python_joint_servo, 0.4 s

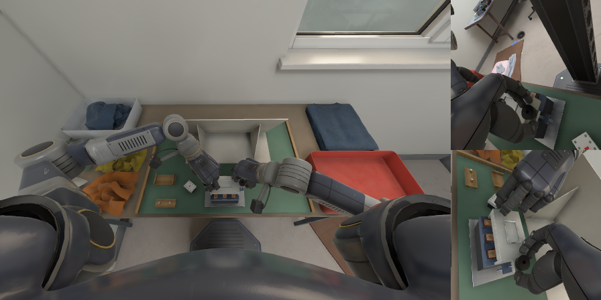R joints 69 48 -113 136 33 -72 19, 293 -63 938, 0 -2 -100, 63 78 -1, 29, tips 14 24 124, 24 70 126, 6 67 124, -10 40 60, -22 40 54. L joints 44 69 -97 108 103 -77 -72, 291 68 940, 0 1 -100, 68 73 1, 29, tips 15 -25 124, 24 -69 125, 7 -69 125, -10 -40 66, -22 -39 59. Torso joints 626. Base. Head 0 58. Camera 102 0 1472, 53 0 -85, 0 -100 0
right.servo_j([1.198, 0.833, -1.977, 2.373, 0.574, -1.257, 0.327])
right.gripper.move(0.029)
right.move_thumb(0.014, 0.024, 0.124)
right.move_index(0.024, 0.070, 0.126)
right.move_middle(0.006, 0.067, 0.124)
right.move_ring(-0.010, 0.040, 0.060)
right.move_little(-0.022, 0.040, 0.054)
left.servo_j([0.770, 1.212, -1.701, 1.885, 1.793, -1.339, -1.256])
left.gripper.move(0.029)
left.move_thumb(0.015, -0.025, 0.124)
left.move_index(0.024, -0.069, 0.125)
left.move_middle(0.007, -0.069, 0.125)
left.move_ring(-0.010, -0.040, 0.066)
left.move_little(-0.022, -0.039, 0.059)
torso.move(0.626)
base.move(0.000, 0.000, 0.000)
head.move(-0.002, 1.014)

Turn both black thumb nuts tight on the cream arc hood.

right.servo_j([1.010, 1.105, -1.763, 2.099, 1.455, -1.122, -0.664])
right.gripper.move(0.030)
right.move_index(0.024, 0.070, 0.125)
right.move_middle(0.006, 0.069, 0.125)
right.move_ring(-0.010, 0.041, 0.063)
right.move_little(-0.021, 0.039, 0.057)
left.servo_j([1.076, 1.162, -1.850, 2.186, 1.323, -0.999, -0.409])
left.move_middle(0.007, -0.068, 0.125)
